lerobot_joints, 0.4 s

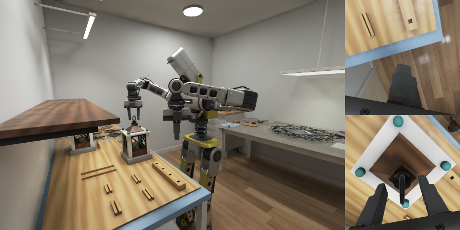R joints 123 35 -115 98 -64 82 2, 444 -150 289, 0 0 -100, -80 60 0, 47. L joints 104 64 -90 99 -82 102 95, 433 336 285, 0 0 -100, -87 50 0, 0. Torso joints 483. Base. Camera 795 856 486, -54 -82 -17, -83 55 -1
{"right_j1.pos": 123.2, "right_j2.pos": 34.8, "right_j3.pos": -115.2, "right_j4.pos": 98.4, "right_j5.pos": -63.9, "right_j6.pos": 81.9, "right_j7.pos": 2.3, "right_grip.pos": 43, "left_j1.pos": 104.2, "left_j2.pos": 64.4, "left_j3.pos": -90.0, "left_j4.pos": 98.7, "left_j5.pos": -81.8, "left_j6.pos": 101.7, "left_j7.pos": 95.3, "left_grip.pos": 0, "t1.pos": 483.0, "forward.pos": 0.0, "left.pos": 0.0, "turn_left.pos": 0.0}

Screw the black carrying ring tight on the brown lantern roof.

{"right_j1.pos": 118.1, "right_j2.pos": 36.5, "right_j3.pos": -108.4, "right_j4.pos": 98.4, "right_j5.pos": -68.0, "right_j6.pos": 85.9, "right_j7.pos": -48.6, "right_grip.pos": 47, "left_j1.pos": 104.2, "left_j2.pos": 64.4, "left_j3.pos": -90.0, "left_j4.pos": 98.7, "left_j5.pos": -81.8, "left_j6.pos": 101.7, "left_j7.pos": 95.3, "left_grip.pos": 0, "t1.pos": 483.5, "forward.pos": 0.0, "left.pos": 0.0, "turn_left.pos": 0.0}
